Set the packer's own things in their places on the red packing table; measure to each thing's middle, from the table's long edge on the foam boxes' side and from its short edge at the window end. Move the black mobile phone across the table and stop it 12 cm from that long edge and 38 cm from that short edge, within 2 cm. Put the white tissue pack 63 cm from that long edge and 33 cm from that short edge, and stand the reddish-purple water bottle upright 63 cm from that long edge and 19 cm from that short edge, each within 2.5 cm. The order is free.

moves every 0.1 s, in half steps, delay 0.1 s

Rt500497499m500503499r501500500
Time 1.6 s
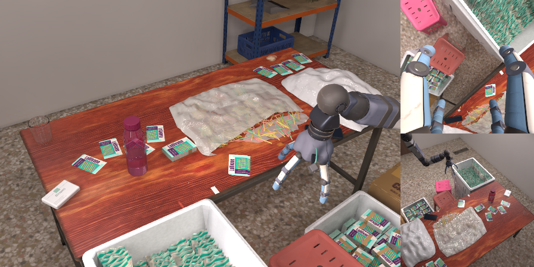C537 R567684447488599503451491587150t500414647i586500647m500586647r414500647e637644460

Rt500492496m500512494r504500501
Rr514500504
Rm500509495r514500504
Rr514500504
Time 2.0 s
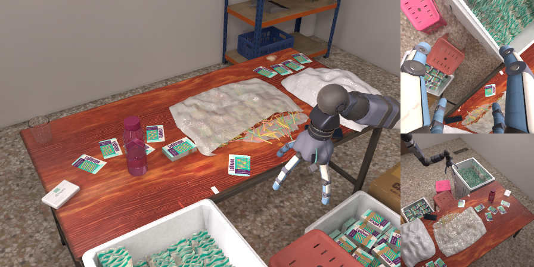C537 R567684447488599503451491587150t500407643i586500647m500595642r422500649e637644460

Rr515500503
Rr515500502
Rr515500501
Rr515500501
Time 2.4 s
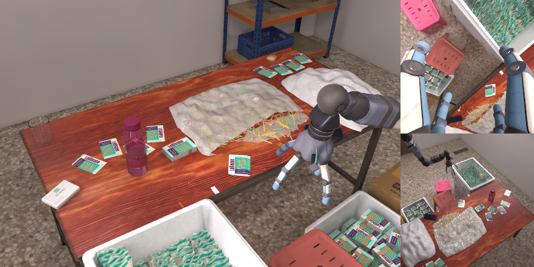C537 R567684447488599503451491587150t500406643i586500647m500598640r440500653e637644460

Rr515500500
Rr514500499
Rr514500498
Rr514500498
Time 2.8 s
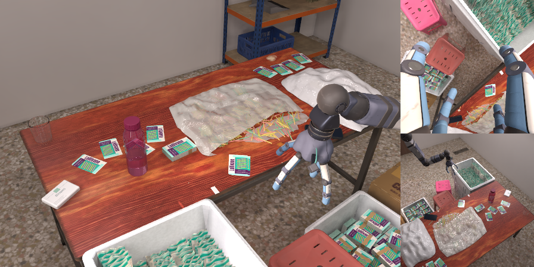C537 R567684447488599503451491587150t500406643i586500647m500598640r458500652e637644460

Rr514500497
R506504516498506502500r514500496
R518508538496516506500r514500496
R528512558494526510500r513500495
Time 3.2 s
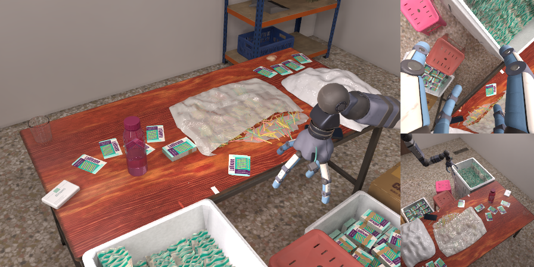C537 R568685449487599503454492589150t500406643i586500647m500598640r475500649e638645460

R530516566494532512500r513500495
R531516568494532512500r513500494
R530514566496532512500r512500493
R530514564496534512500r512500493
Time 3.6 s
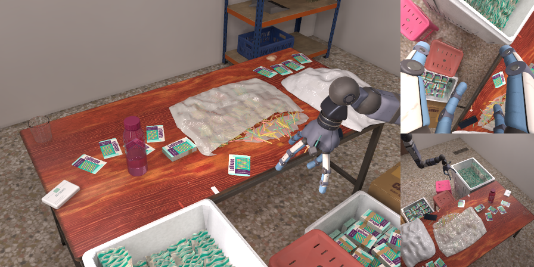C537 R575688464479598502477493597150t500406643i586500647m500598640r490500642e650648464

R530516562496534510500r511500492
R528514562496534510500t500499500r511500492
R526512560496536512500r510500492
R526514558498536510500t500499500r510500491
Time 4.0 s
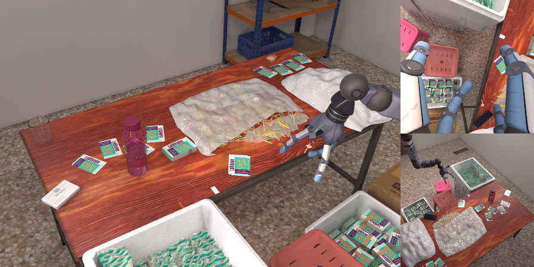C537 R581691477471596505504496600150t500406643i586500647m500598640r504500633e662649465

R526514558498534510500t500499500r509500491
R526512560498534510500r509500491
R528512560498534508500r508500490
R526514560498534508500r508500490
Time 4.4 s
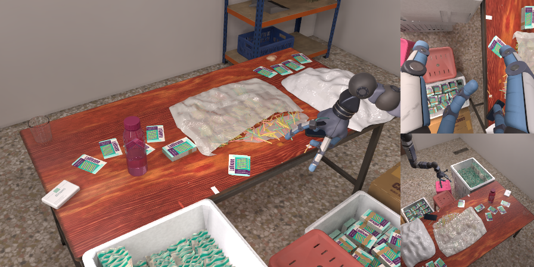C537 R587694490467594511530500595150t500404643i586500647m500598640r515500622e670649463

R526514560500536508500t500499500r505500492
R528514560500536508500r503500493
R528514560500536508500r501500495
R528514564500536508500t500500499r501500495
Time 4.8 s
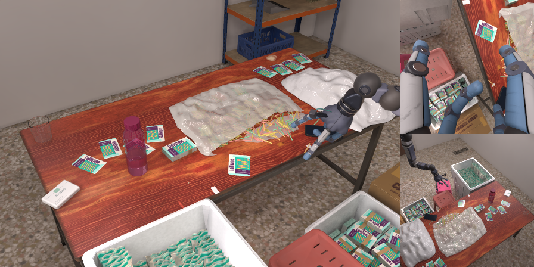C537 R593697502465592519555504584150t500403643i586500647m500598640r521500612e673648460

R531516568500534506500r501500495
R533516570500534506500r501500495
R533516570502536506500r500500496
R533516570502536504500r500500496
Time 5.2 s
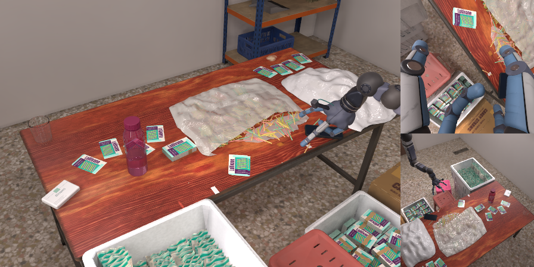C537 R599700517466590528575508566150t500403642i586500647m500598640r522500606e673648458

R533516570502536504500r500500496
R533516574502536504500t500499500r500500496
R533516574502536504500r500500496
R533516578502536502500r499500496
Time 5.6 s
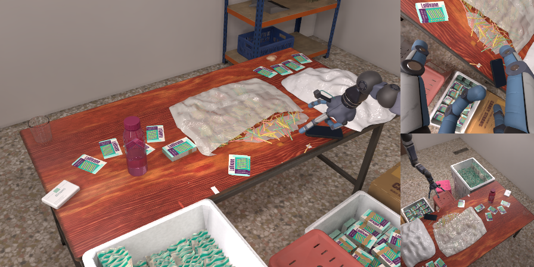C537 R607704533472589537590510543150t500403641i586500647m500598640r522500601e669648459

R535518578502536500500r499500496
R535520582502536500500r499500496
R537520586504536500500r499500496
R539520590504536498500
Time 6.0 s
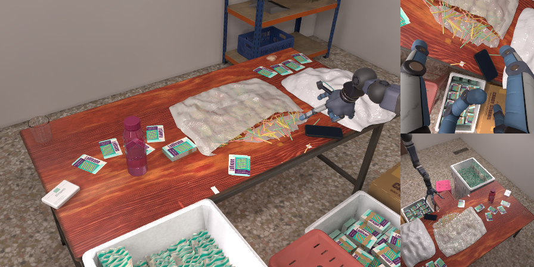C537 R614707548481588543597511520150t500402642i586500647m500598640r521500597e662649466

R539520590504534496500
R537518588506530492500t500501500
R533516578506524490500
R526514566506518490500
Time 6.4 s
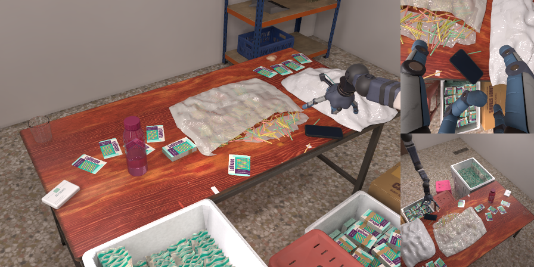C537 R624712570497587549600507493150t500403642i586500647m500598640r520500594e654647479

R522514556504514490500
R514508538504508492500
hold
hold
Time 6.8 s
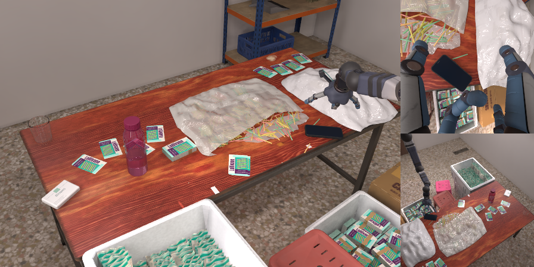C537 R629714581507585552599502485150t500403642i586500647m500598640r520500594e648643490

hold
hold
R500506500
R500516500e498514502
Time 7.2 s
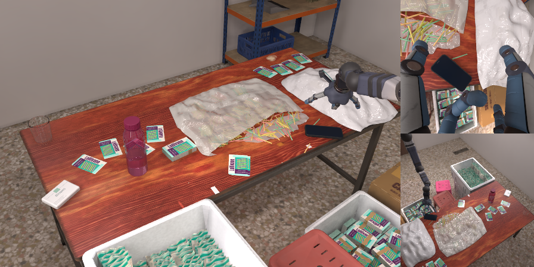C537 R629715580507585552599502485150t500403642i586500647m500598640r520500594e648643490

R500530500e500532500
R500542500e500542500
R500552500e498540504
R500546500e498538502
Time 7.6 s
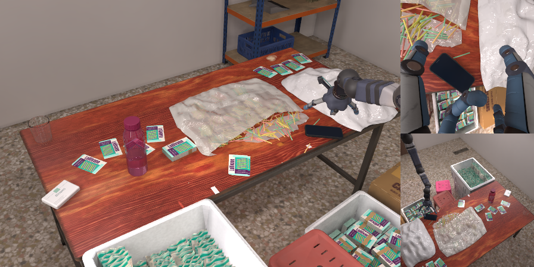C537 R629722581507585552599501485150t500403642i586500647m500598640r520500594e648649490

R500540500e500538500
R500538500e500540500
R500536500e500540500
R500538500e500540500
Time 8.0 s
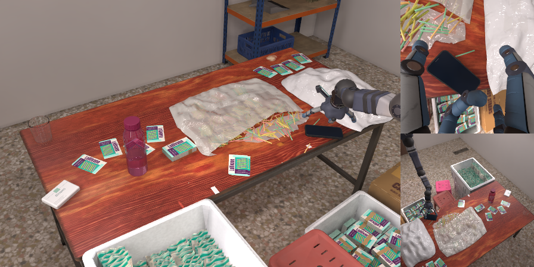C537 R629732581507585552599501485150t500403642i586500647m500598640r520500594e648658491

R500538500e500540500
R500538500e500540502
R500536500e500540500
R500528500e500540498
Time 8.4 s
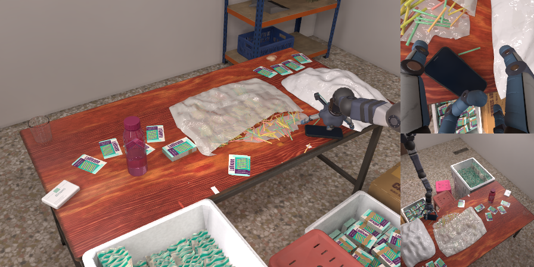C537 R629739581507585552599501485150t500403642i586500647m500598640r520500594e648666490

R500514500e500526498
hold
hold
hold
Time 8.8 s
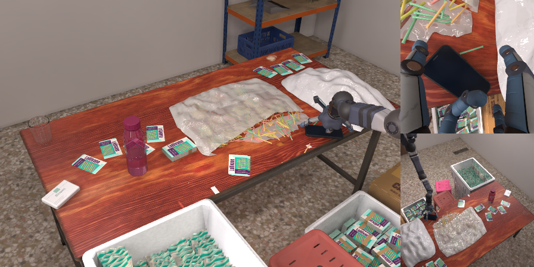C537 R629743581507585552599502485150t500403642i586500647m500598640r520500594e648672490

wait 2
R498504500
R498510500
R496512500500500498500
R498510500
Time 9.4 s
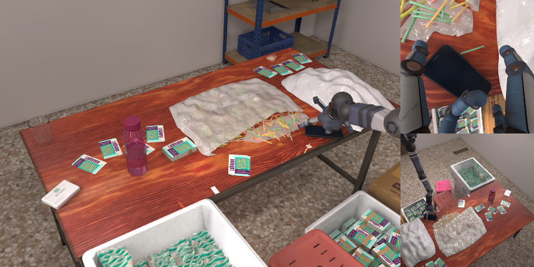C537 R628744580507585552599501485150t500403642i586500647m500598640r520500594e648672490

R496510500
R498512498498498500500
R498510500
R500510500
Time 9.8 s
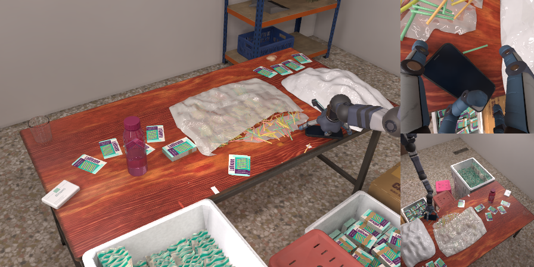C537 R628746580507586551599500485150t500403642i586500647m500598640r520500594e647671491

R500510500
R500512500
R500512500
R500500500t500500501
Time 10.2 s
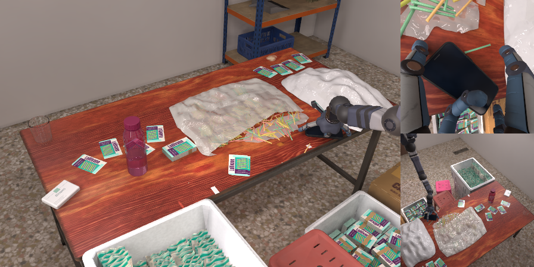C537 R628749581507586551599501486150t500403641i586500647m500598640r520500594e647671492

Rt500504503
Rt500505504
Rt500501501
Rt500497498
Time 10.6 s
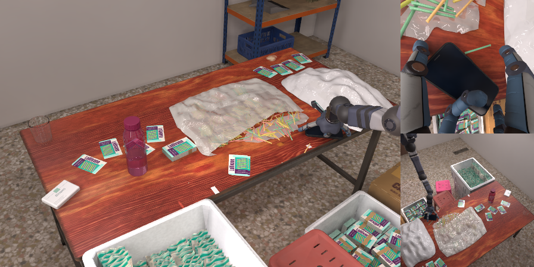C537 R627748581506586551599501486150t500404643i586500647m500598640r520500594e647671492

Rt500495496
Rt500494495
R500498498t500493494
R500490500502500500500t500497498
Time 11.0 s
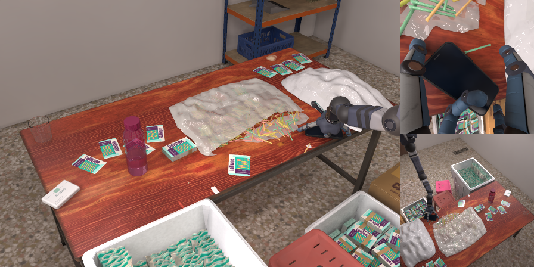C537 R628749580507586551599501486150t500399639i586500647m500598640r520500594e647671492

R500490500t500504503
Rt500507505
hold
Rt500503502
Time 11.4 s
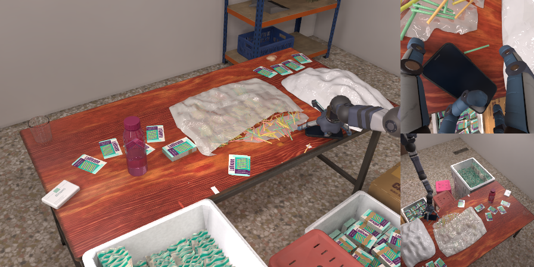C537 R628747580507585552599501486150t500400640i586500647m500598640r520500594e647671491

Rt500504502m500499501
Rt500510504m500490505
Rm500486506
Rt500510503
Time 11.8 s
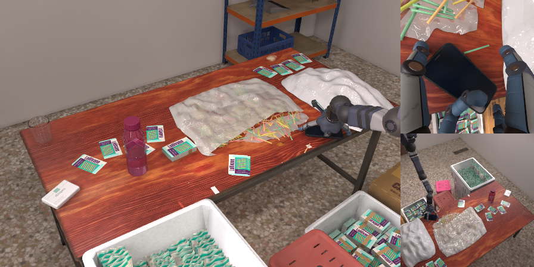C537 R628747580507585552599501486150t500407643i586500647m500596642r520500594e647671491

Rt500510502m500491503
Rt500510502m500492502
Rt500512502m500490503
Rt500514501m500488503
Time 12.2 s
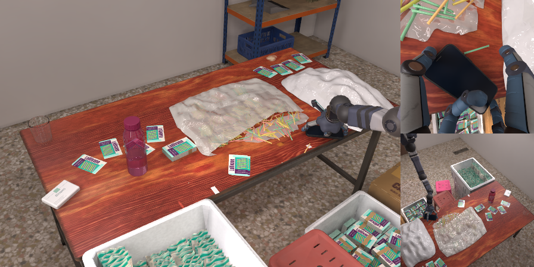C537 R627747580507585552599501486150t500418646i586500647m500584646r520500594e647671491

Rt500514501m500486504
Rm500485504
Rm500483505
hold
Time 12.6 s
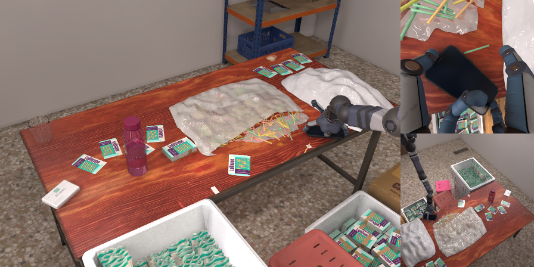C537 R627747580507585552599501486148t500422645i586500647m500585646r520500594e647671491

hold
R502482500500502506500
R500462500500502510500
R494446496500494512500
R482438490500484512500
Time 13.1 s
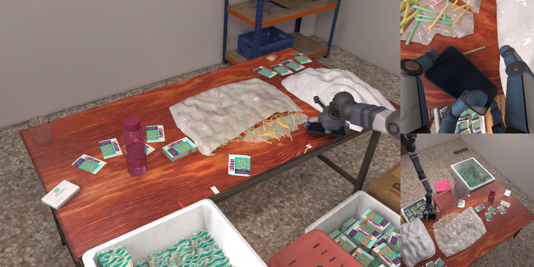C537 R627742580503586552599506485148t500422645i586500647m500586646r520500594e649672490

R470448482500474508500
R456466478500466502500
R450484476500464498500
R450494474502464496500
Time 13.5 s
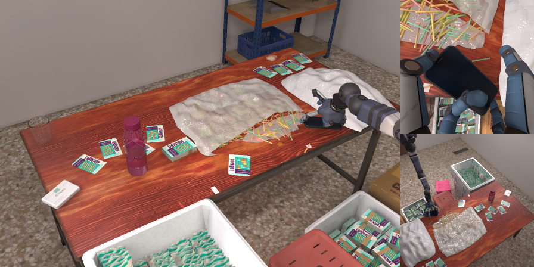C537 R619732576488585551599510507148t500422645i586500647m500586646r520500594e653674484

R452496474502464496500
R452496474502466496500
R450496476502466496500
R448496474502464494500
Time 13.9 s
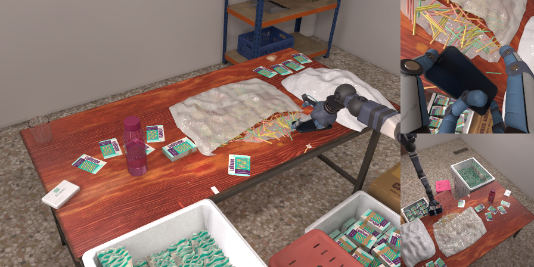C537 R608732570479585548594506533148t500422645i586500647m500586646r520500594e653675482

R448496474502464496500
R448496474502468498500
R468498482502482498500
hold
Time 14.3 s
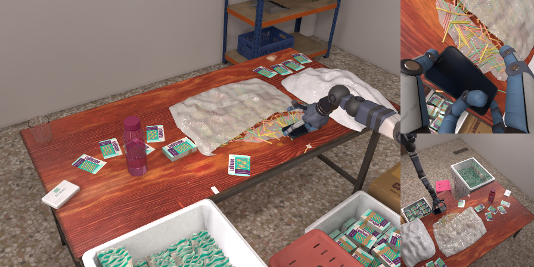C537 R597731565470585543584502555148t500422645i586500647m500586646r520500594e652675482

hold
hold
hold
B500503498
B499510494
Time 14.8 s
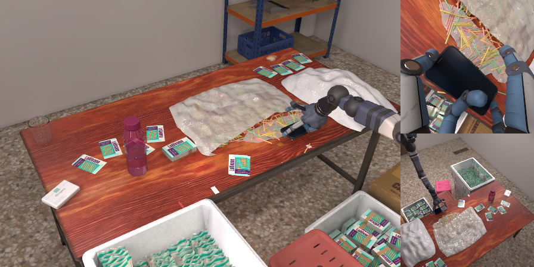C537 R596731564470585543583501555148t500422645i586500647m500586646r520500594e652675482

B498517489
B498523485
B498530481
B497536476
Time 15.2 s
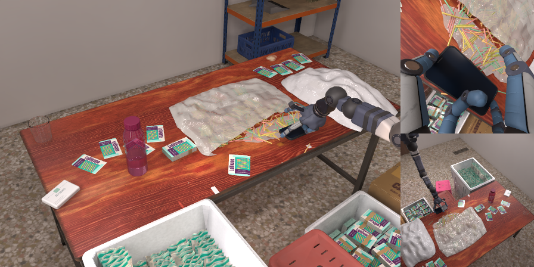C537 R594731562471585544585501553148t500422645i586500647m500586646r520500594e647675478

B497542472
B497547469
B496552467
B496556464
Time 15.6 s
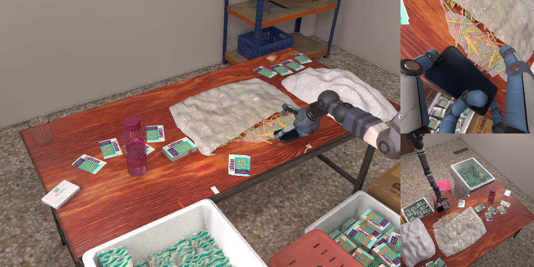C537 R588731557475585546589502546148t500422645i586500647m500586646r520500594e634675469

B496560461
B496564458
B496567456
B496569455
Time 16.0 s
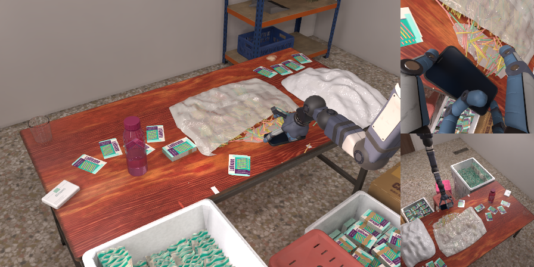C537 R578731551481585548594502535148t500422645i586500647m500586646r520500594e613675458

B496570455
B496571454
B496571454
B496570454
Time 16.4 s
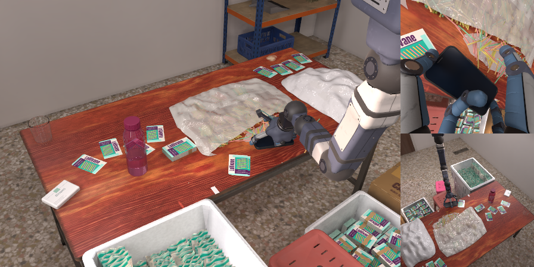C537 R565731544488585551598502521148t500422645i586500647m500586646r520500594e586675447

B496569455
B496568456
B496565457
B497562459
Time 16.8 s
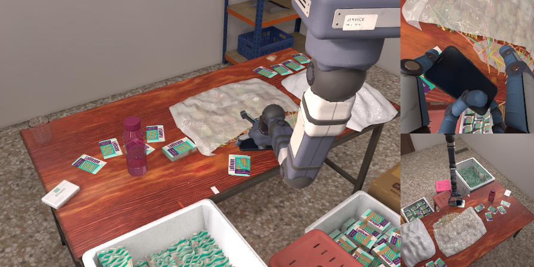C537 R551731540495585552600502507148t500422645i586500647m500586646r520500594e559675441

B497558462
B496554465
B496549468
B497544472
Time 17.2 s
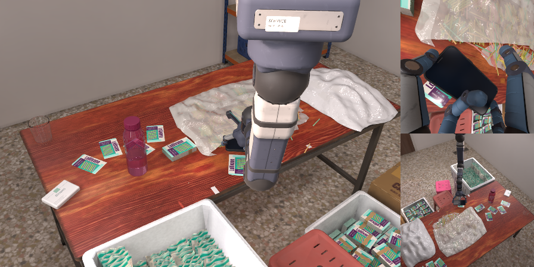C537 R539731539501585552600502495148t500422645i586500647m500586646r520500594e536675439

B497538475
B497532479
B498526483
B498520487
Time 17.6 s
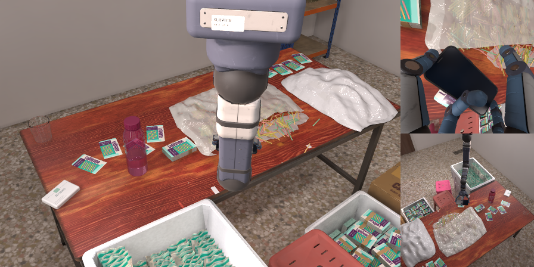C537 R531731538505585552599502487148t500422645i586500647m500586646r520500594e520675439

B499513491
B500506496
hold
hold
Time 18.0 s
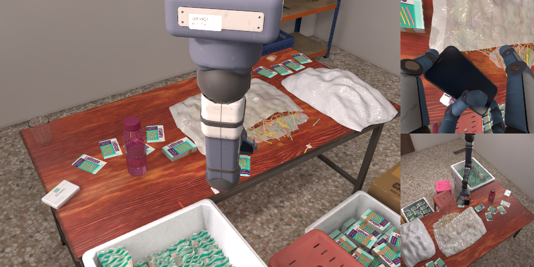C537 R528731538507585552599501485148t500422645i586500647m500586646r520500594e514675439

hold
hold
R476500484500494500500
R452502466500490500500
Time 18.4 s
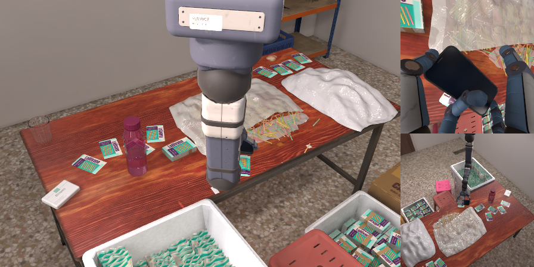C537 R529731538507585552599501485148t500422645i586500647m500586646r520500594e514675439

R432504453500486500500
R426502449500482500500
R422502447500478500500
R420504445500476500500
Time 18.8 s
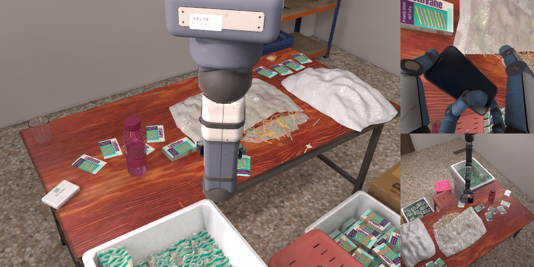C537 R515731529502585552600501495148t500422645i586500647m500586646r520500594e511677429

R420504447500476500500
R420504445498476500500
R420502445498472500500
R420504447500472500500
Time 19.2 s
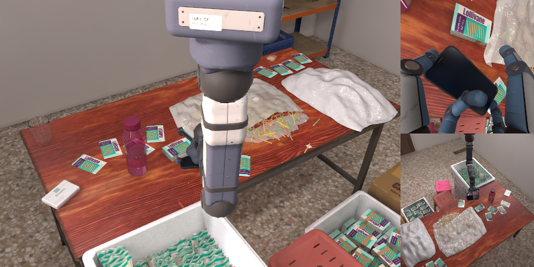C537 R497732517493586551599501513148t500422645i586500647m500586646r520500594e511677418

R424508449500472500500
R430512453500474502500
R444526462500480502500
R460542474498486502500
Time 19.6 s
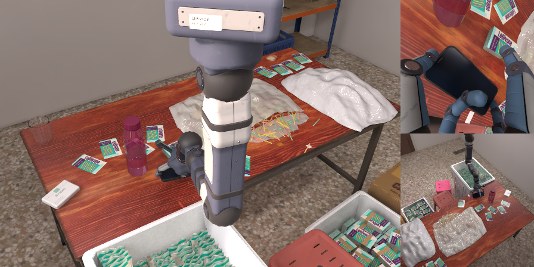C537 R480734506483586549594500533148t500422645i586500647m500586646r520500594e513677412

R478544486498490502500
R492540494
R498534496
R500526500
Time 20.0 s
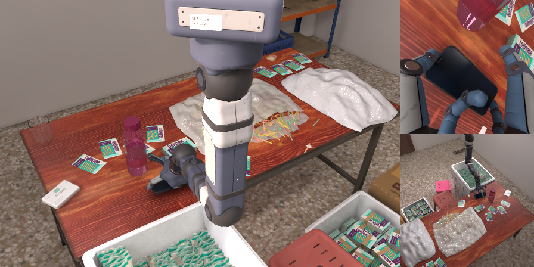C537 R474744502478586546591501541148t500422645i586500647m500586646r520500594e514677412

R500512500
R500504500
hold
hold
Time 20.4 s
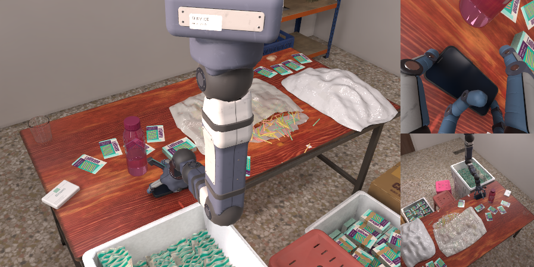C537 R474747502478586547591501540148t500422645i586500647m501586646r520500594e513677413

Rt500498501m500507497
Rm500513494
Rt500499502m500513494
Rt500497501m500511494
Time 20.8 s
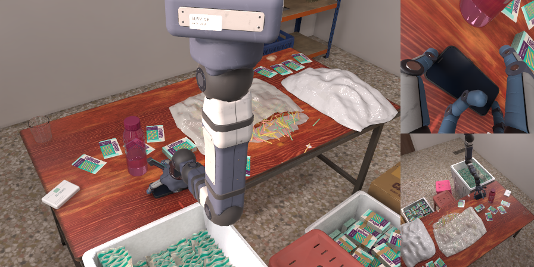C537 R474747501478586546591501540150t500420646i586500647m501591644r520500594e513677413

Rt500494499m500504497
Rt500491497m500500499
Rt500491497m500498501
Rm499498501
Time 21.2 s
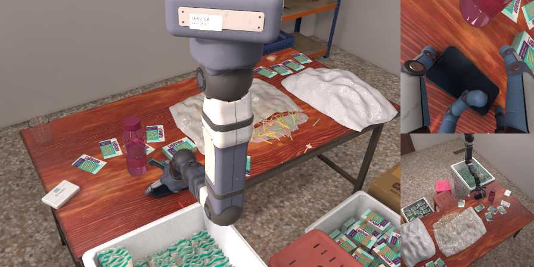C537 R474747502478586546591501541150t500414646i586500647m501600639r520500594e513677413

Rt500496499m499499501
Rt500496499
hold
Rt500497499m500500501
R500496500
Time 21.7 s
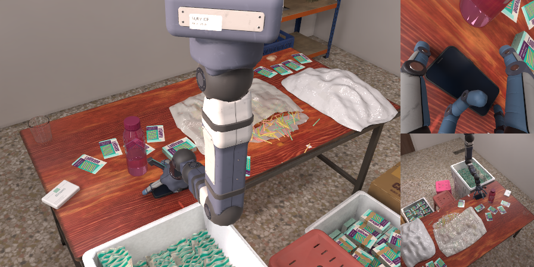C537 R474747502478586546591502540150t500405643i586500647m500598640r520500594e513677413

R500474500
R500448500t500501500
R500424500500500498500
R500410500
